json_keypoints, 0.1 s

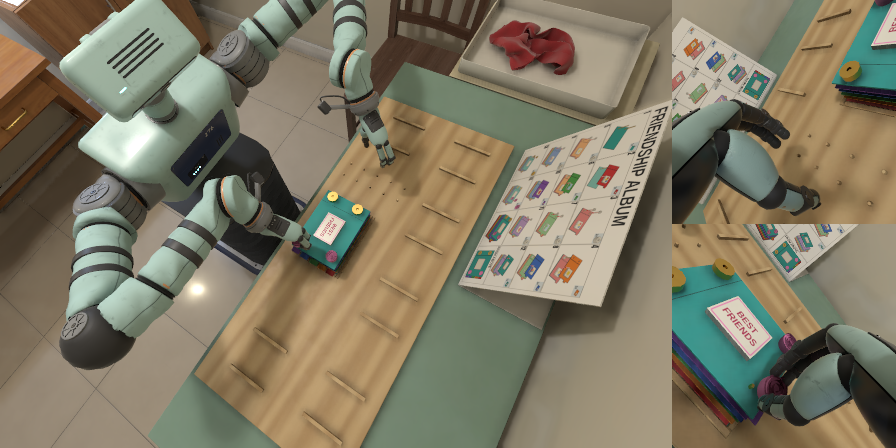R 471 -65 880, 0 0 -100, 99 13 0, 20, tips 13 21 104, 18 53 105, 4 54 105. L 522 209 902, 0 0 -100, -92 39 0, 57, tips 13 -4 104, 18 -74 105, 3 -74 105. Base. Camera 739 -164 1551, -29 24 -93, 84 53 -13
{"right": {"points": [470.2, -64.7, 999.9, 451.0, -67.2, 879.9, 490.2, -62.0, 880.0], "thumb": [13.0, 21.0, 104.2], "index": [18.4, 52.5, 105.1], "middle": [3.5, 53.8, 105.5]}, "left": {"points": [521.7, 209.4, 1022.4, 486.1, 224.2, 902.5, 557.0, 194.4, 902.4], "thumb": [12.6, -4.3, 104.4], "index": [18.0, -73.9, 105.2], "middle": [3.2, -73.8, 105.2]}, "base": [0.0, 0.0, 0.000]}

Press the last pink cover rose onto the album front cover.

{"right": {"points": [470.7, -63.6, 1000.2, 458.8, -64.9, 880.2, 483.2, -62.3, 880.3], "thumb": [15.9, 47.6, 94.3], "index": [17.0, 35.6, 98.2], "middle": [3.9, 43.7, 101.4]}, "left": {"points": [521.6, 209.0, 1022.5, 485.9, 223.9, 902.5, 557.0, 194.0, 902.5], "thumb": [12.6, -4.8, 104.4], "index": [18.0, -73.8, 105.2], "middle": [3.2, -74.0, 105.2]}, "base": [0.0, 0.1, 0.000]}
